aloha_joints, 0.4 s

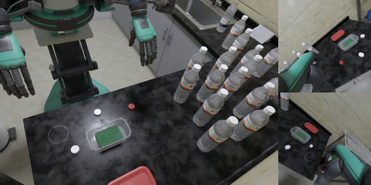R joints 88 63 -50 130 70 -98 58, 458 -194 243, 0 0 -100, 100 0 0, 96, tips 15 -12 123, 21 106 124, 4 106 125, -13 107 122, -28 104 102. L joints 89 63 -51 130 70 -98 58, 459 192 240, 0 0 -100, -100 0 0, 96, tips 15 12 123, 21 -106 124, 4 -106 125, -12 -107 122, -28 -104 102. Torso joints 192. Camera 910 -116 689, -48 39 -78, 46 87 15
[1.553, 1.095, -0.896, 2.266, 1.224, -1.706, 1.020, 1.00, 0.015, 0.012, 0.123, 0.021, -0.106, 0.124, 0.004, -0.106, 0.125, -0.012, -0.107, 0.122, -0.028, -0.104, 0.102, 1.542, 1.094, -0.875, 2.264, 1.226, -1.716, 1.013, 1.00, 0.015, -0.012, 0.123, 0.021, 0.106, 0.124, 0.004, 0.106, 0.125, -0.013, 0.107, 0.122, -0.028, 0.104, 0.102, 0.192]

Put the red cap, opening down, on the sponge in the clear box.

[1.553, 1.095, -0.897, 2.265, 1.223, -1.705, 1.020, 0.94, 0.015, 0.012, 0.123, 0.018, -0.106, 0.124, 0.004, -0.075, 0.117, -0.013, -0.080, 0.119, -0.027, -0.091, 0.106, 1.542, 1.094, -0.876, 2.264, 1.225, -1.715, 1.013, 1.00, 0.015, -0.012, 0.123, 0.021, 0.106, 0.124, 0.004, 0.106, 0.125, -0.013, 0.107, 0.122, -0.028, 0.104, 0.102, 0.192]
